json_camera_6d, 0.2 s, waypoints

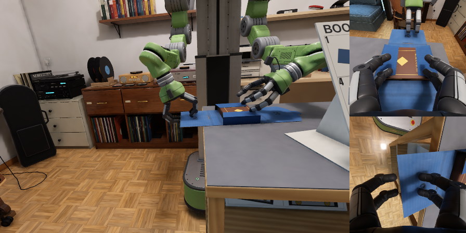R 42 9 685, 46 84 27, 88 -42 -21, 40, tips 18 -28 131, 18 28 131, -18 28 131, -18 -28 131. L 249 -54 630, -81 54 24, 6 -33 94, 71, tips 18 43 146, 18 -44 146, -18 -43 146, -18 44 146. Base. Camera 229, -7 -94 -33
{"right": {"position": [0.042, 0.009, 0.685], "rotation": [0.062, -0.335, 0.940, 0.885, -0.418, -0.207], "gripper": 0.040, "thumb": [0.018, -0.028, 0.131], "index": [0.018, 0.028, 0.131], "middle": [-0.018, 0.028, 0.131], "ring": [-0.018, -0.028, 0.131]}, "left": {"position": [0.249, -0.054, 0.630], "rotation": [-0.589, -0.772, -0.239, 0.055, -0.333, 0.941], "gripper": 0.071, "thumb": [0.018, 0.043, 0.146], "index": [0.018, -0.044, 0.146], "middle": [-0.018, -0.043, 0.146], "ring": [-0.018, 0.044, 0.146]}, "base": [0.000, 0.000, 0.000]}

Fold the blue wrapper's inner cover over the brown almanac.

{"right": {"position": [0.055, 0.007, 0.683], "rotation": [0.054, -0.333, 0.942, 0.890, -0.411, -0.196], "gripper": 0.040, "thumb": [0.018, -0.028, 0.131], "index": [0.018, 0.028, 0.131], "middle": [-0.018, 0.028, 0.131], "ring": [-0.018, -0.028, 0.130]}, "left": {"position": [0.249, -0.049, 0.633], "rotation": [-0.592, -0.770, -0.237, 0.056, -0.333, 0.941], "gripper": 0.070, "thumb": [0.018, 0.043, 0.146], "index": [0.018, -0.044, 0.146], "middle": [-0.018, -0.038, 0.146], "ring": [-0.018, 0.038, 0.147]}, "base": [0.000, 0.000, 0.000]}
